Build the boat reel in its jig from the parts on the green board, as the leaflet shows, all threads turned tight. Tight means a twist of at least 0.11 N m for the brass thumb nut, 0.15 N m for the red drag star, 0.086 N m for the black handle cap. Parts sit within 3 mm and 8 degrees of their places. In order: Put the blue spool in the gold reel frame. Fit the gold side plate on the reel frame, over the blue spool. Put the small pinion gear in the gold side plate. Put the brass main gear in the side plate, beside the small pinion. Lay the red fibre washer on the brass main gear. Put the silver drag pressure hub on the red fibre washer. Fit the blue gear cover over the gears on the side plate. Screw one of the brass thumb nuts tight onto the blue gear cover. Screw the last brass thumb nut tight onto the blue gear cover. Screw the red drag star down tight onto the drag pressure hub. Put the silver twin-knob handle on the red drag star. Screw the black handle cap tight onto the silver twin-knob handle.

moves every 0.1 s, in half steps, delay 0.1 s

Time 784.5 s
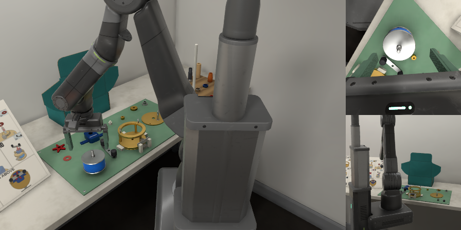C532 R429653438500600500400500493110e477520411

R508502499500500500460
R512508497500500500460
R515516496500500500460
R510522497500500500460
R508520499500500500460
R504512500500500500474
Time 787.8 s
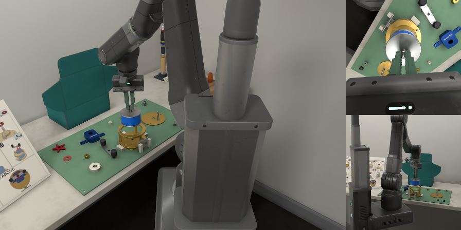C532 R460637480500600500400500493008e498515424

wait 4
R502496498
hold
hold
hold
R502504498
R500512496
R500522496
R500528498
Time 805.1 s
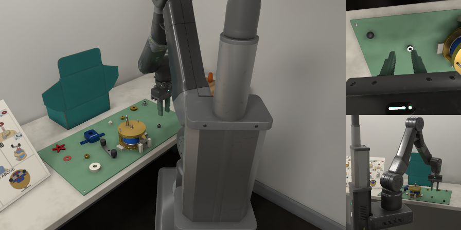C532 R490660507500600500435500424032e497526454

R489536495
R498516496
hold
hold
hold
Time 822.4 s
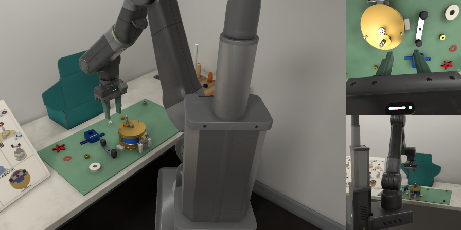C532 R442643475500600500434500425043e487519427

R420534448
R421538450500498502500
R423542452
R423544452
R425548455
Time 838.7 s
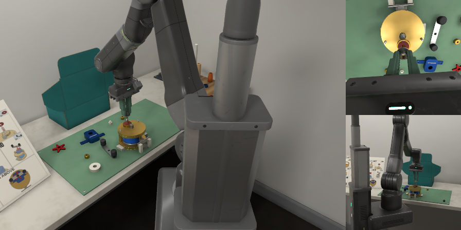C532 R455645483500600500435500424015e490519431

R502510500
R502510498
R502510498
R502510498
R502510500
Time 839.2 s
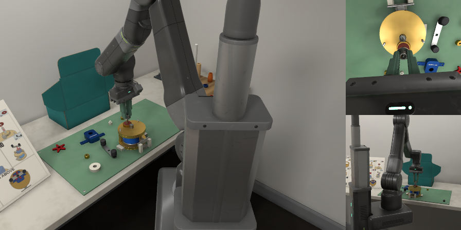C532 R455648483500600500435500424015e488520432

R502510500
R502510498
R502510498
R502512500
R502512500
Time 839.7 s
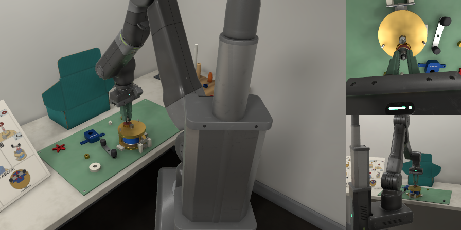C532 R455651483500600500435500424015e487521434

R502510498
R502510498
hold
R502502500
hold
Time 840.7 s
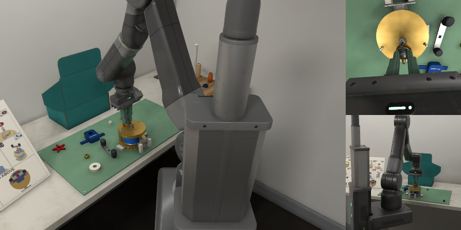C532 R455654483500600500434500425015e485522435

hold
R500500500
R500494500
R502478500
R502462498
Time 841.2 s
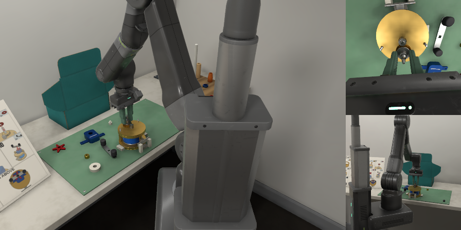C532 R455654483500600500435500424024e485522435

R502448498
R496448498
R478464499500502500500
R454490498500506500540
R430516500500508500500
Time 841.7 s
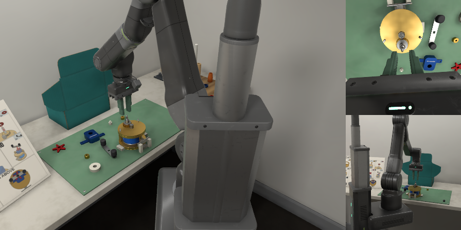C532 R453643483500600500434500425024e490518430

R415532500500508500500
R411542499500508500500
R415546500500508500500
R420550498500508502500
R426556499500508502500
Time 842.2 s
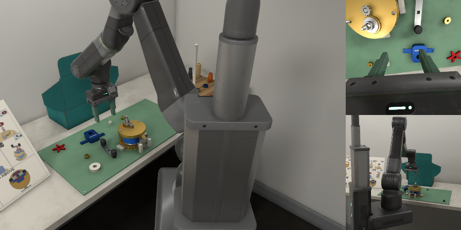C532 R432651483501600500429501430064e474526434

R438558499500506502500
R456554499500504502500
R478540499
R494526499
hold
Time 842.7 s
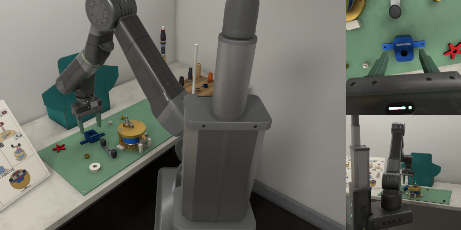C532 R417666483500600500425500433064e460538439

R502502498
hold
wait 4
R502496498
hold
hold
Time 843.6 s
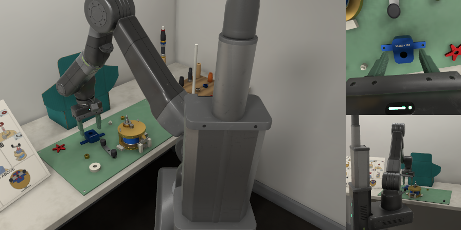C532 R417667483500600500425500433064e459538439

hold
R500506500
R500514500
R502524498502502500500
R502528498
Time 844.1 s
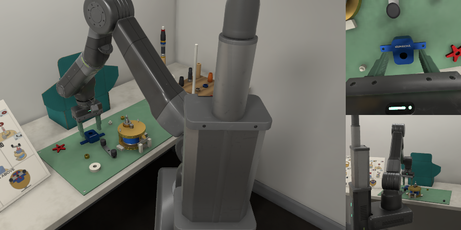C532 R417669483500600500425500434064e458539440

R502522498500500500500
R500514500
hold
R502500498
R502498498500500500470
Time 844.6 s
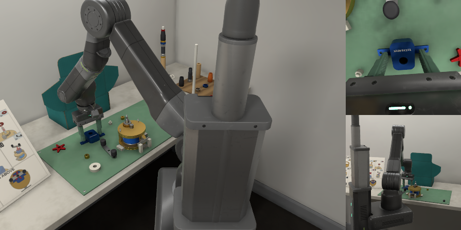C532 R417674483500600500425500434064e456542441

hold
hold
hold
hold
hold
hold
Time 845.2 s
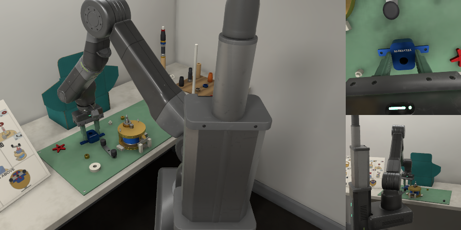C532 R417674483500600500425500434045e456542441

hold
R506478499
R514458500
R534434498500498500500
R555420497500494500500
R571414496500492500500
R575418495500492500500
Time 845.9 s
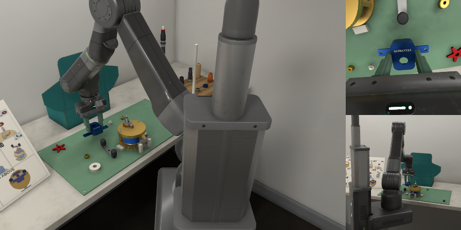C532 R424661483500600500426500432045e465533438

R579422495500494500500
R581428496500492498500
R585438496500492498500
R583450496500492498500
R571476496500494500500
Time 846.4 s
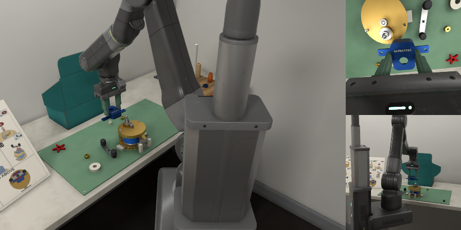C532 R444642482500600500431500427045e486519429

R555506497500494500500
R532540498
R516560500
R504556500
R502538500
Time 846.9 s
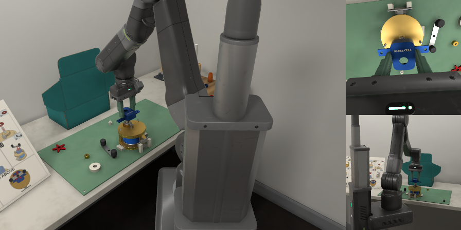C532 R457646481500600500435500424045e490518430

R502516498
R502504498
hold
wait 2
R502500498
R502504498
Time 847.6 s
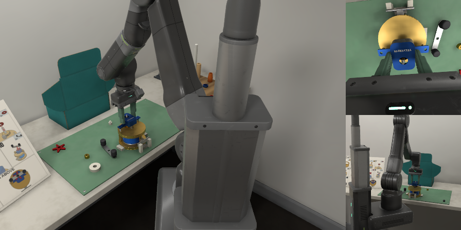C532 R457651481500600500434500424045e487520433

R502508498
R502510500
R502510500
R502512498
R502512498
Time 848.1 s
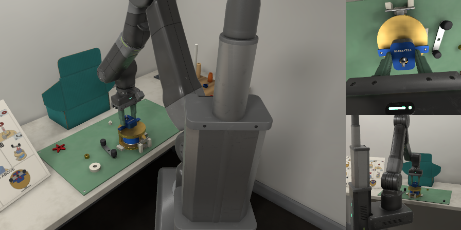C532 R457654481500600500434500424045e486521434

R502510498
R502508500
hold
hold
R500498498500500500510
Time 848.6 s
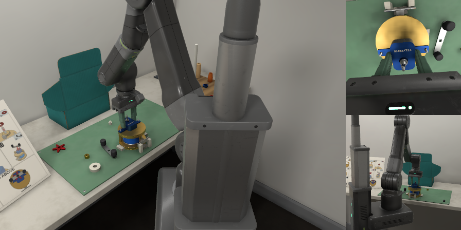C532 R457656481500600500434500424045e484522435

R500500498500500500509
hold
hold
hold
hold
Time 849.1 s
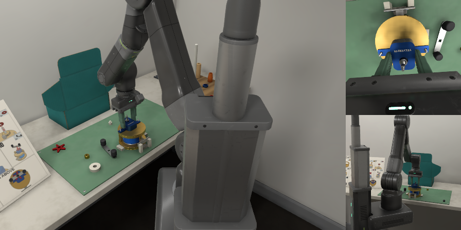C532 R457657481500600500434500424046e484522435

hold
R502486500
R502466500
R498448496500496500500
R493438489500492500500
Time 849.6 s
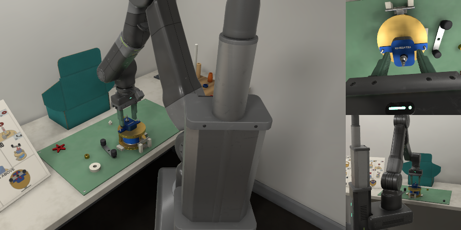C532 R457652482500600500435500424054e486521434

R477448477500482500500
R456468464500468500479
R440498450500456500500
R428520443500448500500
R427538439500446500500
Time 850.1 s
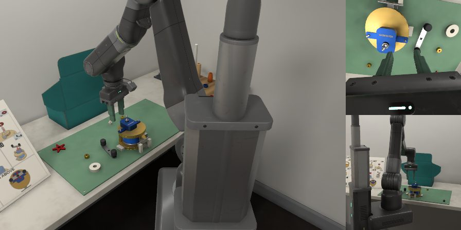C532 R446644473500600500457500409034e489518425

R427548441500446500500
R430556443498448500500
R434560446498450502500
R442562451500456502500
R449562458500462502500
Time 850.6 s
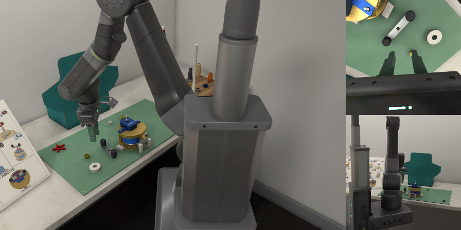C532 R427659457501600500504500400033e471525423

R463552469500474502500
R482538484500486500500
R497522496
hold
R502500500500500502500
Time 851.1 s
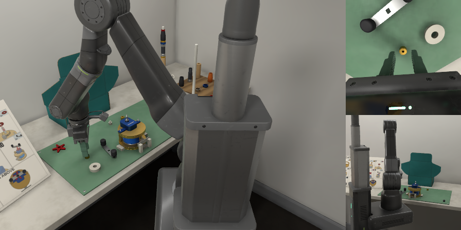C532 R420670452501600500521500402033e459532422

hold
hold
R502502500
R502508500
R502518500
R502524500
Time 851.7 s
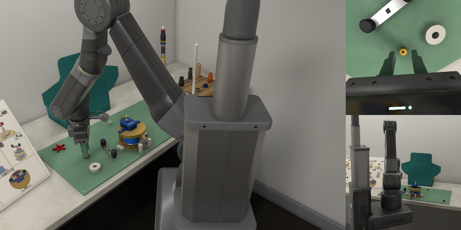C532 R420670452500600500521500402033e459533422

R502522500
R500514500
R500506500
hold
hold
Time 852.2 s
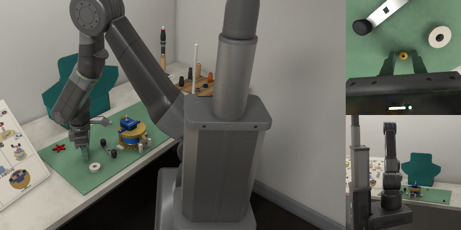C532 R420675452500600500521500402033e455536423

R502498498500500500474
hold
hold
R502500500
hold
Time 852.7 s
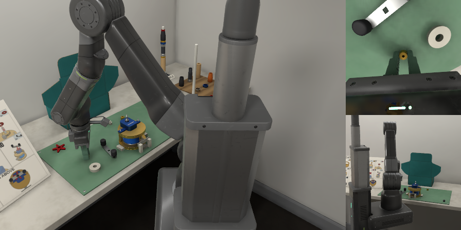C532 R420675452500600500521500402016e455536423

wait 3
R506482503500494500500
R511462505500482500500
R527448513500454500500
R540448523500428500500
R545452528500414500500
R547458526500410500500
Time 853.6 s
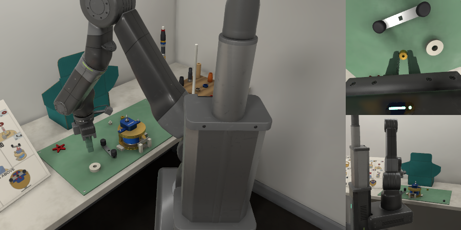C532 R425666455500600500550500414016e464529423

R547462524500410500500
R547462526500412500500
R547466526500412498500
R545468526500410498500
R545470526500410500500
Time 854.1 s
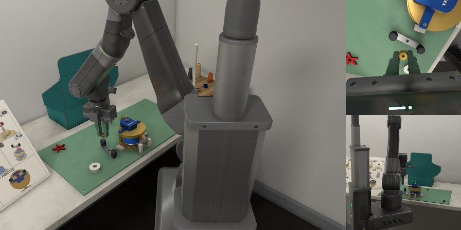C532 R437656462500600500597500477016e477522424

R547472526500412500500
R547478526502412500500
R544482523502416500500
R534496518500438500500
R521510511500462500500
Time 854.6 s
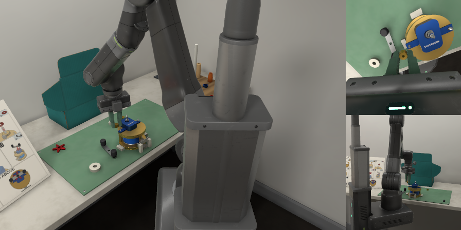C532 R449649469500600500584500555016e487518425

R510510503500482500500
hold
hold
R500500500
hold
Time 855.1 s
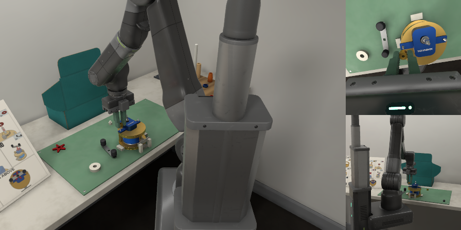C532 R451651470500600500573500569016e487518426

hold
hold
R500502502
R498506504
R497508506
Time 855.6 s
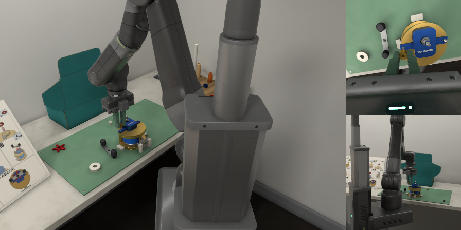C532 R451651471500600500573500568016e486519427

R498508504
R500510502
R502510500
R502510500
R502510498
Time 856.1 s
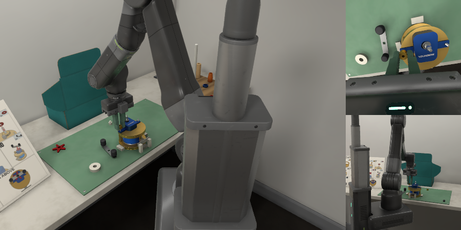C532 R450654471500600500573500568016e484520428

R502512498
R502510500
R502510500
R502498500
hold
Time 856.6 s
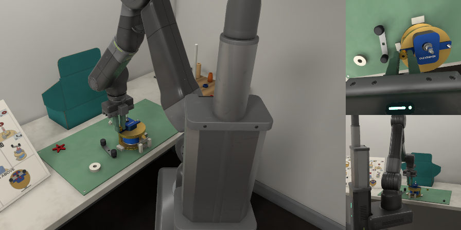C532 R450656471500600500573500568016e482521430

hold
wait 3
R500498500500550500500
R500498500500600500500
R500498500500620500500
R500498500500620500500
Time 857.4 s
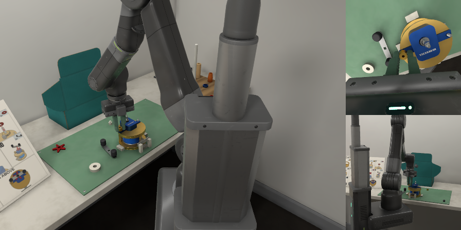C532 R450656471500600500592500539016e482521429

R500498500500620500500
R500498500500622500500
R502498500500622500500
R502498500500622500500
R502498500500622500500
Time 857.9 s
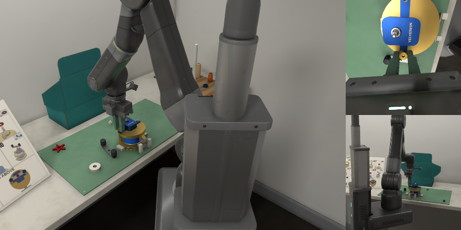C532 R450656471500600500576500435016e482521429

R502498500500622500500
R502498500500622500500
R502498500500622500500
R502498500500622500500
R502498500500622500500
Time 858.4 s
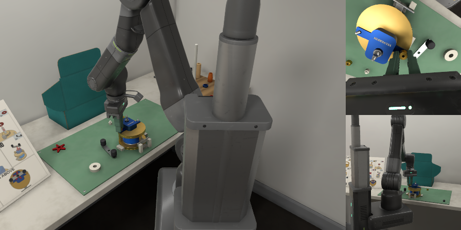C532 R450656472500600500474500403016e482521430

R504498498500622500500
R504500498500622500500
R504498498500620500500
R502498498500620500500
R502498498500622500500
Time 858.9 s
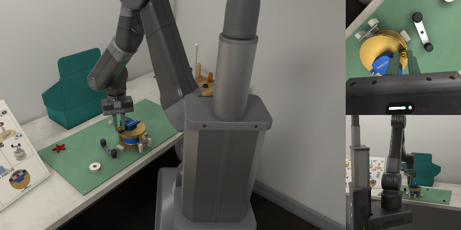C532 R450656472500600500402500480016e482521430

R502498498500622500500
R502498498502622500500
R502498498502622500500
R502498498500622500500
R502498498500622502500
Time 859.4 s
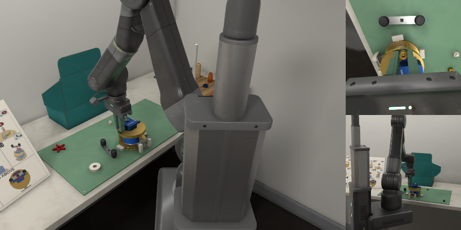C532 R450656472500600500439500579016e482521430

R502498498500622500500
R502498498500614500500
R502498498500580500500
R502498498500544500510
R502498498500518500505
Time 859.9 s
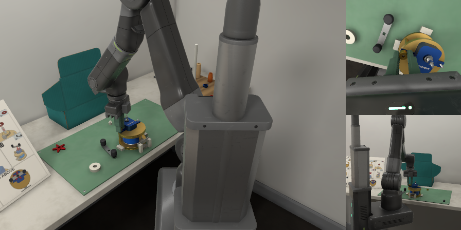C532 R450656471500600500533500594016e482521430

hold
hold
R502500500502492500500
R500500500500452500500
R500500500500410500500
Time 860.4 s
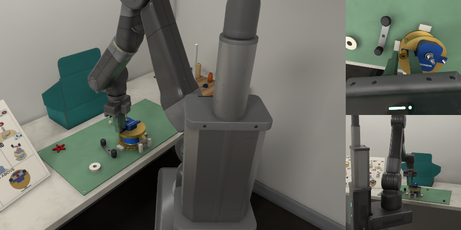C532 R450656471500600500539500592021e482521430

R500498500500390500500
R502498498500388500500
R502498500500386500500
R502500500500386500500
R502500500500386500500
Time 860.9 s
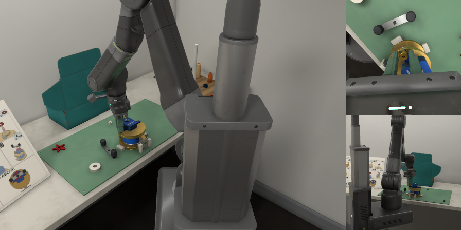C532 R450656471500600500449500586021e482521429

R502498498498386500500
R502498498498386500500
R502498500500386500500
R502500500500386500500
R502500498500386500500
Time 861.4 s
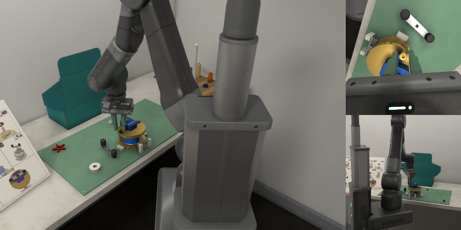C532 R450656472500600500400500499021e482521430

R502498498500386500500
R502498500500386500500
R502498500500386500500
R502500500500386500500
R502500498500386500500
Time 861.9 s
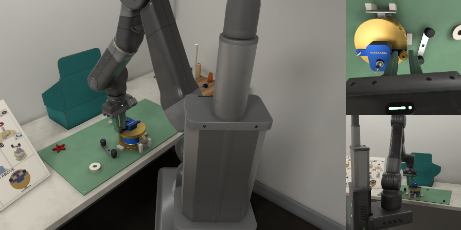C532 R450656472500600500451500413021e482521430

R502500498500386500500
R502498500500386500500
R502498500500386500500
R502498500500386500500
R502498498500386500500
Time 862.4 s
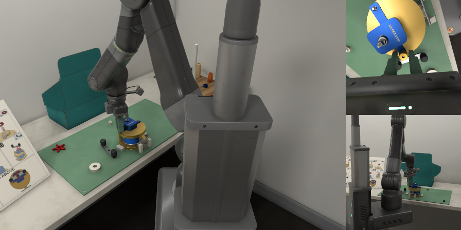C532 R450656472500600500542500409021e482521430

R502498498500386500500
R502500498500392500486
R500500500500424500500
R500500500500460500500
R502498500500484500500
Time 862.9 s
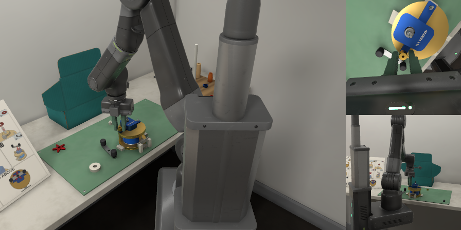C532 R450656471500600500600500490020e482521430

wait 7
R504498500
hold
hold
hold
R502498500500546500500
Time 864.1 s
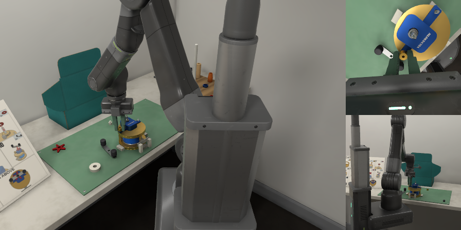C532 R450656472500600500600500497016e482521430

R502498500500594500500
R502498500500612500500
R504498500500614500500
R504498500502614500500
R502498500502614500500
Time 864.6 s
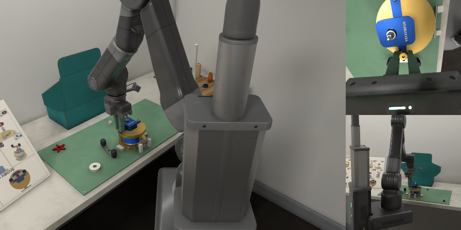C532 R450656472500600500564500423016e482521430

R502498498500614500500
R502498498500614500500
R502498498500614500500
R502498498500614500500
R502498498500614500500
